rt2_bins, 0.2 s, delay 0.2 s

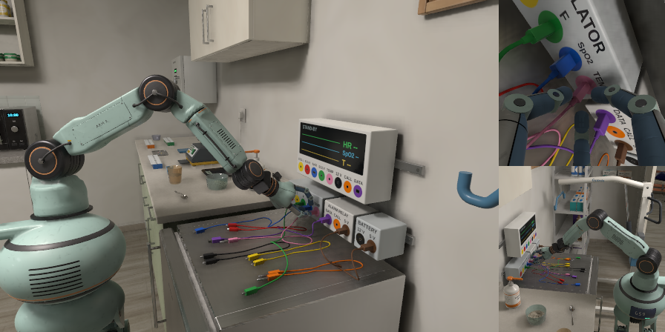R -258 -741 91, -1 -83 -55, -86 -27 43, 26, tips 0 -21 146, 18 10 146, -19 11 146. Base. Camera -1095 -196 483, 90 -36 -24, -38 -93 0

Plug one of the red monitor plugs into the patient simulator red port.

0 131 146 134 147 143 146 209 128 128 128 128 128 128 128 128 128 128 128 128
